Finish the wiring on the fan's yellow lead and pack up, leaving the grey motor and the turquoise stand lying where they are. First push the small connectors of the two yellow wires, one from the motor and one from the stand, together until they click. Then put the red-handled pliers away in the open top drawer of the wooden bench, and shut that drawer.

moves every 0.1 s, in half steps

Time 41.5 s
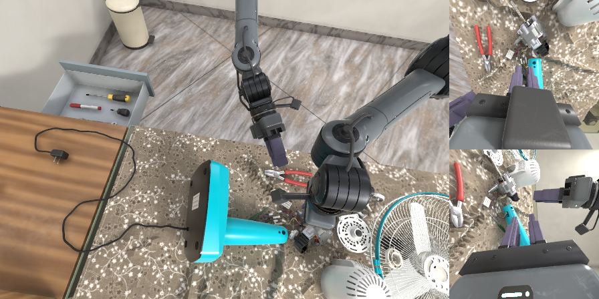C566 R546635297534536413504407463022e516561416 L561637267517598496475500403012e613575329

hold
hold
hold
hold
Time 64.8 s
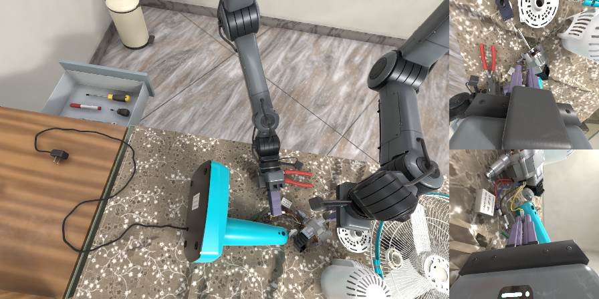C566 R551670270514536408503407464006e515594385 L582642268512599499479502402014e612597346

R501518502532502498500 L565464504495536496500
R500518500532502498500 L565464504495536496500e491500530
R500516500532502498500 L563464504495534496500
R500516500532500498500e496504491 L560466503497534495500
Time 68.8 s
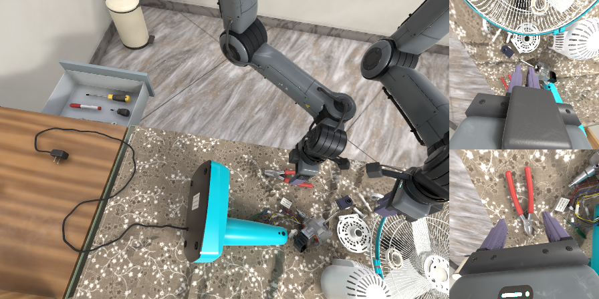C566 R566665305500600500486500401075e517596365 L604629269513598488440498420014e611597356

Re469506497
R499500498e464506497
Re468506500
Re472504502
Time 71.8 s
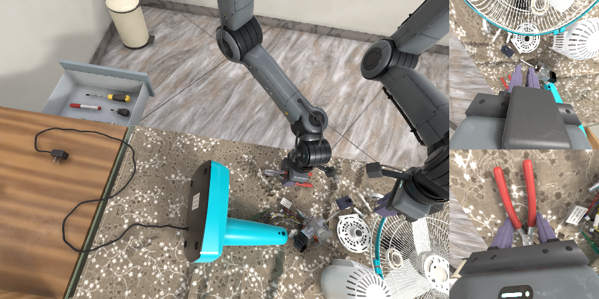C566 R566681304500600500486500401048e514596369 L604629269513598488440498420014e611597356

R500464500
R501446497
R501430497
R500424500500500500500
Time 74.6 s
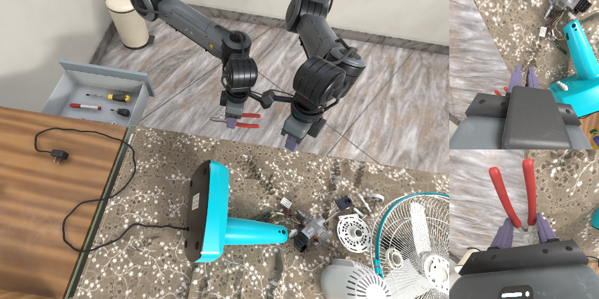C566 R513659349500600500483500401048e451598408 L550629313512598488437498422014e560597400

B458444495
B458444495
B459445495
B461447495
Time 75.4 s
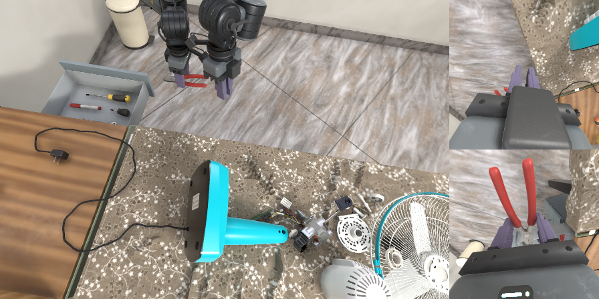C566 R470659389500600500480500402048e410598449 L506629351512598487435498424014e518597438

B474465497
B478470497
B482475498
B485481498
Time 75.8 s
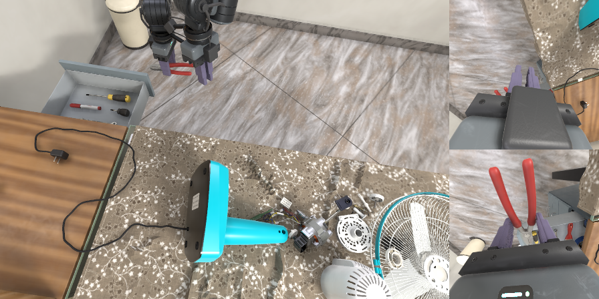C566 R457659401500600500479500402048e398598462 L493629363512598487434498425014e505597449

B490486499
B494492499
hold
hold
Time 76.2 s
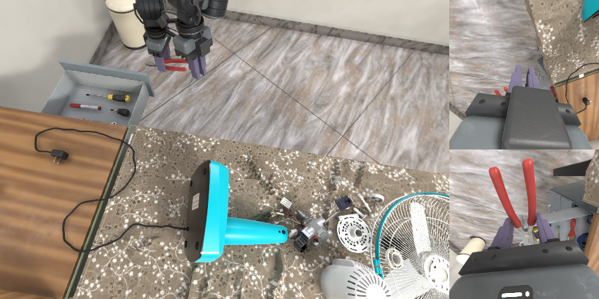C566 R453659405500600500479500402048e394598466 L489629366512598487434498425014e502597453

hold
hold
hold
R500500500 L500502500
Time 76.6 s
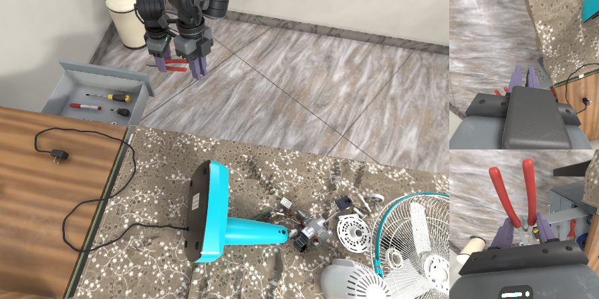C566 R453659404500600500479500402048e394598466 L489629366512598487434498425014e502597453

R500508500e499510498 L500510500e500510500
R500524500e499526498 L500524500e500526500
R500538500e500538500 L500540500e500538500
R500548500e505542504 L500550500e507542500
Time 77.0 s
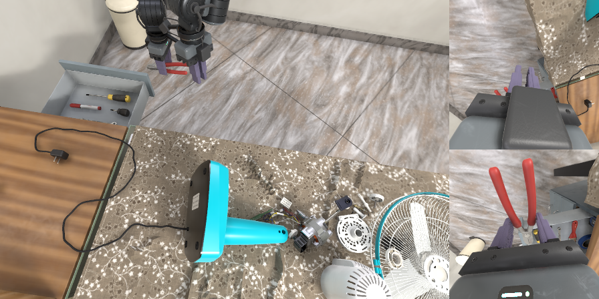C566 R453664404500600500479500402048e394602466 L489635366512598487434498425014e502602453

R502550499e506542506 L500550500e510542500
R502544499e502540503 L500546500e503542501
R500538500e498540501 L500540500e498540501
R500538500e497540499 L499538498e498540501
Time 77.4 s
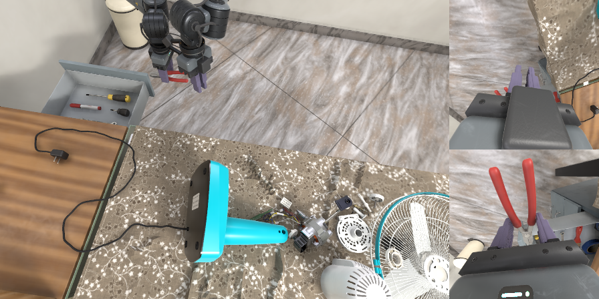C566 R453675404500600500479500402048e395612467 L489645366512598487434498425014e503611453

R500538500e499540498 L500538500e498540501
R500530500e494540494 L500532500e493540500
R502516499e490532492 L500518500e488530501
Re494514494
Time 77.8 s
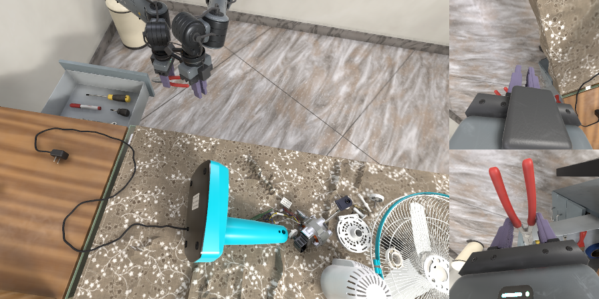C566 R454681405500600500479500402048e394620466 L489652366512598487434498425014e502619453

hold
hold
hold
R498500501
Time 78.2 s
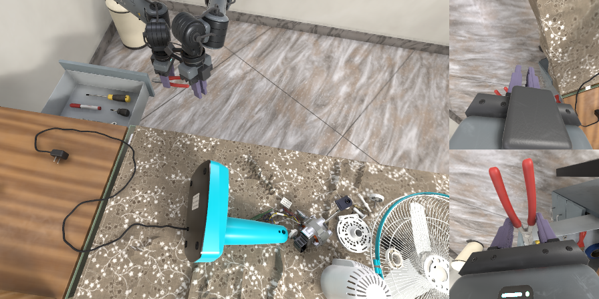C566 R454681404500600500479500402049e394620466 L489652366512598487434498425014e502619453

R492498498
R474494493500498500500
R448490487500494500500
R419486480500492500500
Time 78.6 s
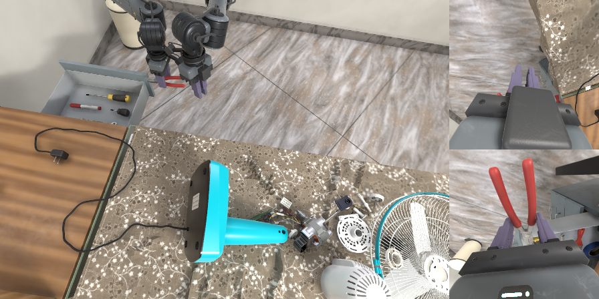C566 R448680403500600500481500402048e390620467 L489652366512598487434498425014e502619453

R401484475500492500500
R396488474500492500500
R396492474
R396498474
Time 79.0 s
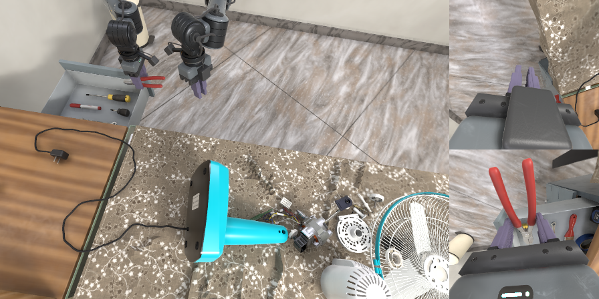C566 R428678398500600500486500401048e384620474 L489652366512598487434498425014e502619453

R396500474
R396500474
R394498472
R393498473
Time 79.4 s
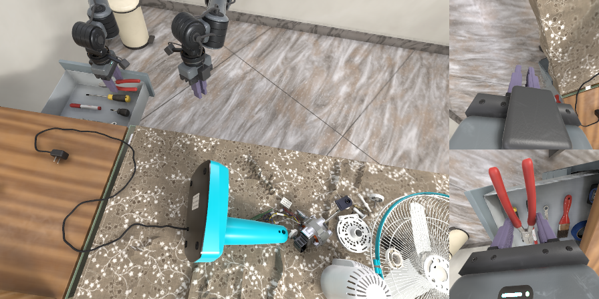C566 R401678392500600500486500401048e385620478 L489652366512598487434498425014e502619453

R394498472
R394500472
R401500475
R422498480
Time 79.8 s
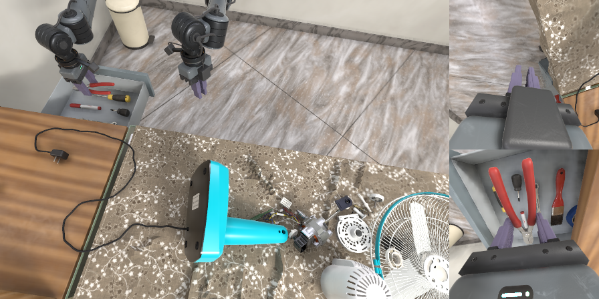C566 R378678387500600500486500401048e388620474 L489652366512598487434498425014e502619453

R448498487
R476498492
hold
hold
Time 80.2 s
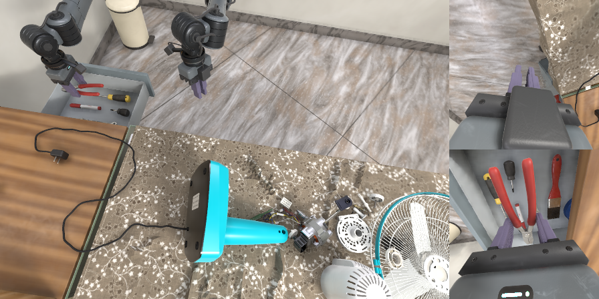C566 R371678385500600500486500401048e388620472 L489652366512598487434498425014e502619453

hold
hold
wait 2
R499500498
hold
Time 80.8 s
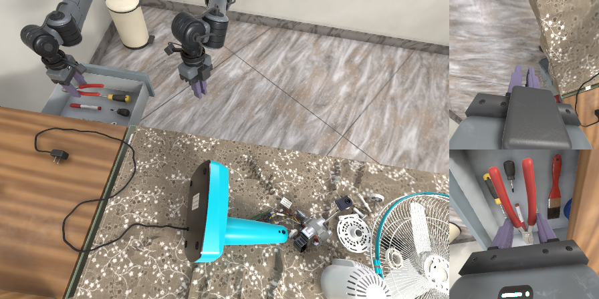C566 R371678385500600500486500401048e388620472 L489652366512598487434498425014e502619453

R501498497
hold
hold
R500518500
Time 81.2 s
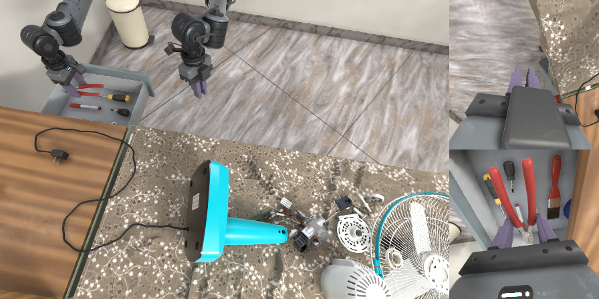C566 R371678385500600500486500401048e388620471 L489652366512598487434498425014e502619453

R499540498
R501562497
R501578497
R501586497
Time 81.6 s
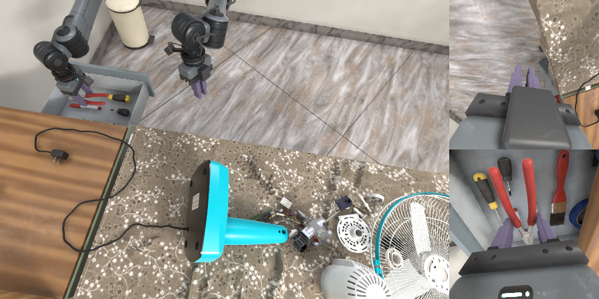C566 R371691384500600500486500401048e395620468 L489652366512598487434498425014e502619453

R501588497
R499586496
R499584496
R498572497
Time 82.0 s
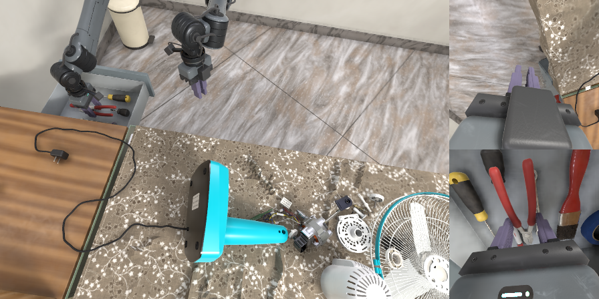C566 R371713384500600500486500401049e401619459 L489652366512598487434498425014e502619453

R499556498
R500538500
R500524500
R500516500
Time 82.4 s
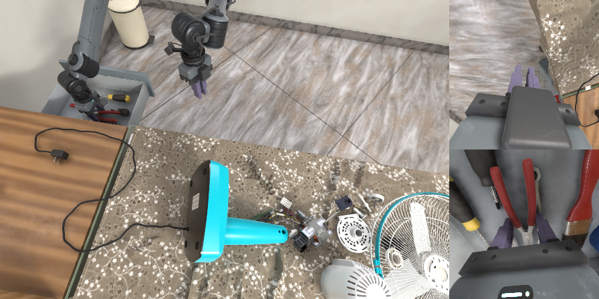C566 R371720383500600500486500401049e400618454 L489652366512598487434498425014e502619453

R500512500500500500518
R499512503
hold
hold
hold
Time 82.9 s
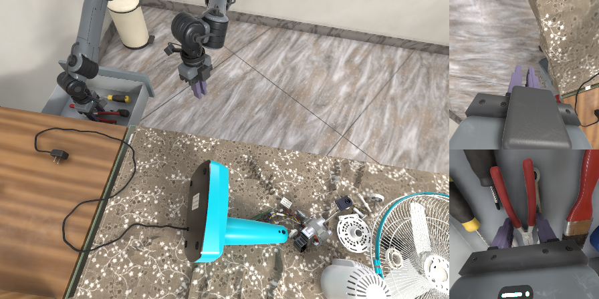C566 R371720382500600500486500401048e400618453 L489652366512598487434498425014e502619453

hold
hold
hold
hold
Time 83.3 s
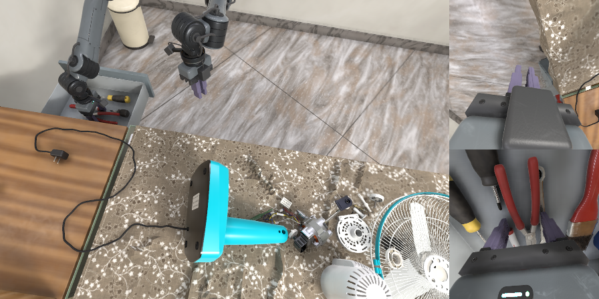C566 R371722383500600500486500401067e400618453 L489652366512598487434498425014e502620453

hold
hold
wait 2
R500478500
R500452500
